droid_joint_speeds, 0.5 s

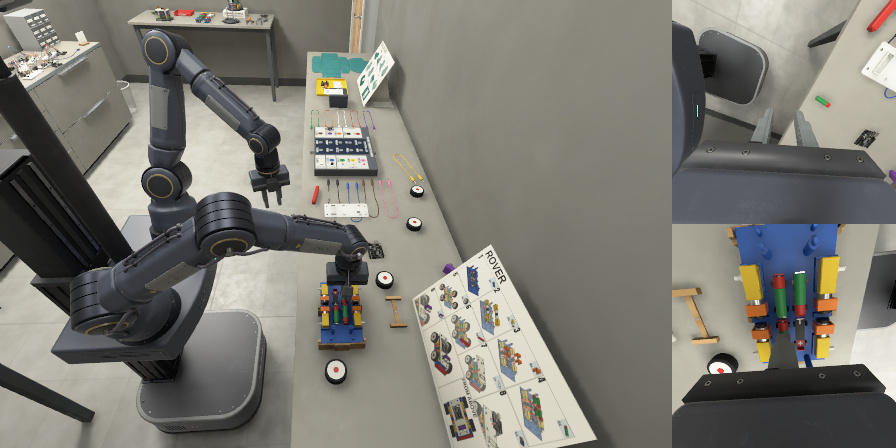R joints -17 59 -7 71 -16 56 -66, 577 -76 71, 0 0 -100, -100 1 0, 0. L joints 2 12 14 119 -27 57 -43, 361 191 191, 0 0 -100, 95 32 0, 30. Torso joints 523. Base. Camera 488 -560 853, 7 70 -71, 100 -6 4

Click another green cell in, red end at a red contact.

[0.03, 0.09, 0.00, -0.02, -0.01, -0.08, 0.00, 1.00, 0.00, 0.01, 0.00, -0.01, 0.00, 0.00, 0.00, 0.73, -0.001, 0.000, 0.000, 0.000]
